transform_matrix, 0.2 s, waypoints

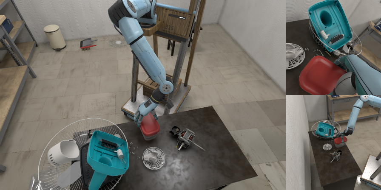R 744 288 98, 7 10 -99, 80 -59 0, 94, tips 15 -9 124, 21 99 125, 4 100 125, -12 100 122, -28 96 107. Camera 1162 530 854, -56 -36 -74, -53 85 -1
matrix: 0.591 0.804 0.068 0.744 0.798 -0.595 0.098 0.288 0.120 -0.004 -0.993 0.098; gripper: 0.094; thumb: 0.015 -0.009 0.124; index: 0.021 0.099 0.125; middle: 0.004 0.100 0.125; ring: -0.012 0.100 0.122; little: -0.028 0.096 0.107

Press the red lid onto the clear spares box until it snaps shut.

matrix: 0.600 0.799 0.047 0.745 0.794 -0.601 0.089 0.287 0.099 -0.016 -0.995 0.081; gripper: 0.079; thumb: 0.016 0.029 0.127; index: 0.020 0.077 0.128; middle: 0.004 0.088 0.126; ring: -0.013 0.095 0.122; little: -0.028 0.095 0.107
